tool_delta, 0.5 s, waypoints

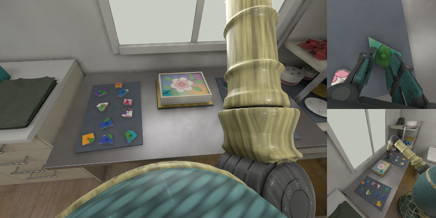R 451 612 741, 1 100 0, -81 1 59, 30. Base. Head -32 50. Camera 1430, 0 77 64, 100 0 0

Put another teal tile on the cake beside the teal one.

R500500494500500500479 B500500500
